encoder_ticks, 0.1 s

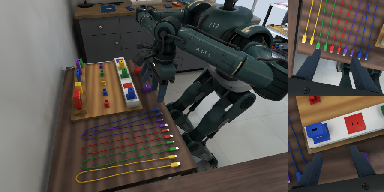R joints 95 10 -95 108 66 -89 -77, 437 34 114, 46 -1 -89, -6 -100 -2, 52. L joints 106 61 -86 99 98 -103 -142, 463 323 234, 10 0 -100, 0 -100 0, 56. Torso joints 286. Base. Camera 633 794 614, -20 -76 -62, -97 25 0
3127,2163,970,3272,2799,1034,1167,52,3259,2742,1074,3170,3158,877,438,56,286,0,0,2048

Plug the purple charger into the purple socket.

3107,2201,1002,3251,2896,1035,1106,52,3259,2742,1074,3170,3158,877,438,56,286,0,0,2048
